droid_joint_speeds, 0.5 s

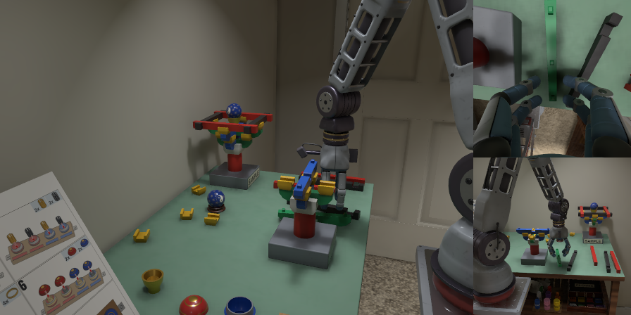R joints 39 18 135 0 28 41, 597 -237 850, 0 0 -100, 17 -98 0, 35, tips 19 -25 147, 18 25 147, -18 26 147, -18 -26 147. Torso joints 345. Base. Camera 494 672 1263, 35 -88 -32, -93 -36 -2

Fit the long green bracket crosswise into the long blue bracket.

[0.01, 0.19, 0.04, 0.00, -0.23, -0.01, 0.76, 0.000, 0.004, 0.000, 0.000, -0.004, 0.000, 0.000, -0.005, 0.000, 0.000, 0.005, 0.000, 0.000, 0.000, 0.000, 0.000]
